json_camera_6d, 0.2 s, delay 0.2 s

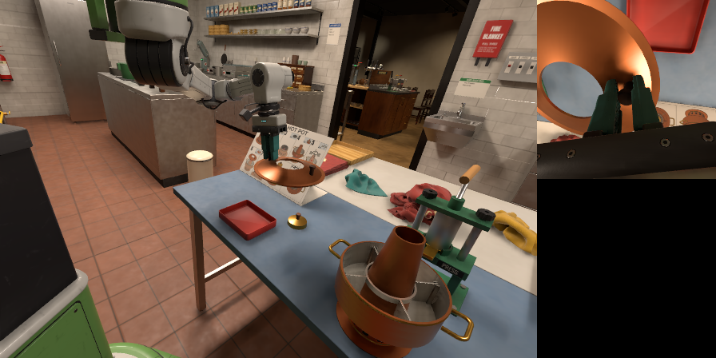R 7 -74 756, 6 94 35, -81 -16 56, 17. Base. Camera 525, 8 -89 -44
{"arm": {"position": [0.007, -0.074, 0.756], "rotation": [-0.579, 0.312, -0.753, -0.813, -0.157, 0.560], "gripper": 0.017}, "base": [0.000, 0.000, 0.000]}

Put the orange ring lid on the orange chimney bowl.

{"arm": {"position": [0.077, -0.070, 0.677], "rotation": [-0.655, 0.288, -0.698, -0.753, -0.174, 0.635], "gripper": 0.000}, "base": [0.000, 0.000, 0.000]}
